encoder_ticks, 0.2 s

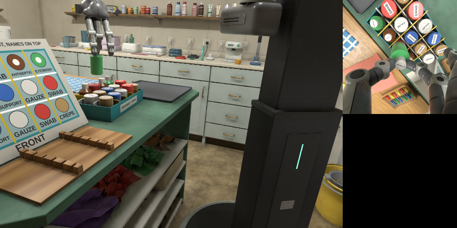R joints -41 60 48 77 -67 74 -126, 301 612 1032, 0 0 -100, -94 -35 0, 17, tips 0 -20 175, 30 95 176, 0 20 177, -30 94 176. Torso joints 911. Base. Camera -705 506 1109, 93 -19 -33, -19 -98 5
1587,2734,2595,2929,1285,2888,615,17,0,-20,175,30,95,176,0,20,177,-30,94,176,911,0,0,2048

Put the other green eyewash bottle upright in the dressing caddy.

1538,2747,2609,2910,1263,2904,605,2,0,6,162,30,95,176,0,-20,155,-30,94,176,911,0,0,2048
